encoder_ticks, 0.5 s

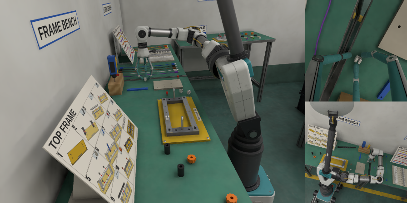R joints 145 79 -117 94 -83 99 104, 542 -458 13, 0 0 -100, -2 100 0, 28, tips 0 -20 200, 18 11 200, -18 10 200. Torso joints 128. Base. Camera 344 847 510, 11 -88 -46, -99 -9 -7
3702,2944,719,3122,1104,3169,3227,28,0,-20,200,18,11,200,-18,10,200,128,0,0,2048

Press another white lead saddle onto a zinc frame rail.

3701,2945,719,3122,1103,3169,3226,17,0,-15,200,13,8,200,-13,7,200,128,0,0,2048
